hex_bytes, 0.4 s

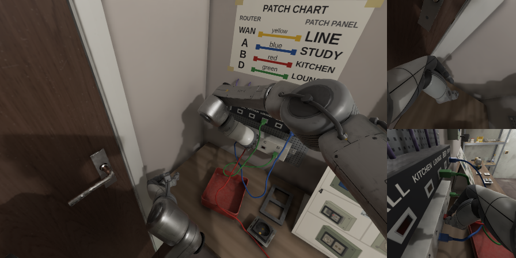R 231 462 525, 42 81 40, 67 2 -74, 1, tips 16 36 135, 17 59 137, 7 48 68, -11 47 60. L -80 510 403, 40 37 84, 90 -34 -28, 12, tips 15 -30 135, 16 -70 136, 7 -47 80, -11 -44 71. Base. Head 19 37. Camera 1430, 0 60 80, 100 0 0

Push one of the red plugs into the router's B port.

7CA8077D3800800800FFF8008008008008008008008008008008008007FF800805800800800E28800800800800800800800800800800800800800800800800800
